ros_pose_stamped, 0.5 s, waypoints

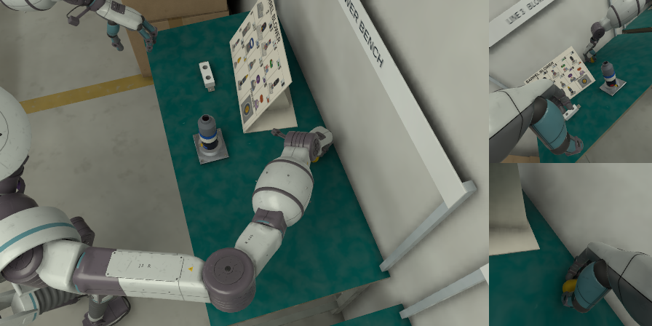R 940 -341 21, 0 -1 -100, 99 11 -1, 26, tips 22 31 153, 30 76 154, 5 79 155. L 656 219 274, -1 0 -100, -80 60 0, 69, tips 22 -13 154, 30 -103 155, 6 -103 155. Base. Camera 330 -762 1340, 28 36 -89, 78 -63 -2
right_pose: {position: {x: 0.9398, y: -0.3408, z: 0.0214}, orientation: {x: 0.667, y: 0.745, z: -0.005, w: 0.001}}
right_gripper: {position: 0.0257}
right_thumb: {thumb_x: 0.0220, thumb_y: 0.0314, thumb_z: 0.1530}
right_index: {index_x: 0.0304, index_y: 0.0764, index_z: 0.1539}
right_middle: {middle_x: 0.0052, middle_y: 0.0787, middle_z: 0.1546}
left_pose: {position: {x: 0.6559, y: 0.2190, z: 0.2740}, orientation: {x: 0.446, y: -0.895, z: -0.001, w: 0.004}}
left_gripper: {position: 0.0692}
left_thumb: {thumb_x: 0.0217, thumb_y: -0.0131, thumb_z: 0.1537}
left_index: {index_x: 0.0300, index_y: -0.1027, index_z: 0.1548}
left_middle: {middle_x: 0.0055, middle_y: -0.1028, middle_z: 0.1547}
base: {forward: 0.0000, left: 0.0000, turn_left: 0.000}

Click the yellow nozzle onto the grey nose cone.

right_pose: {position: {x: 0.8914, y: -0.3187, z: 0.0976}, orientation: {x: 0.649, y: 0.761, z: -0.004, w: 0.002}}
right_gripper: {position: 0.0112}
right_thumb: {thumb_x: 0.0218, thumb_y: 0.0458, thumb_z: 0.1502}
right_index: {index_x: 0.0294, index_y: 0.0694, index_z: 0.1519}
right_middle: {middle_x: 0.0062, middle_y: 0.0717, middle_z: 0.1526}
left_pose: {position: {x: 0.6557, y: 0.2190, z: 0.2741}, orientation: {x: 0.446, y: -0.895, z: -0.001, w: 0.003}}
left_gripper: {position: 0.0696}
left_thumb: {thumb_x: 0.0218, thumb_y: -0.0129, thumb_z: 0.1537}
left_index: {index_x: 0.0300, index_y: -0.1029, index_z: 0.1549}
left_middle: {middle_x: 0.0055, middle_y: -0.1029, middle_z: 0.1547}
base: {forward: 0.0000, left: -0.0001, turn_left: 0.000}
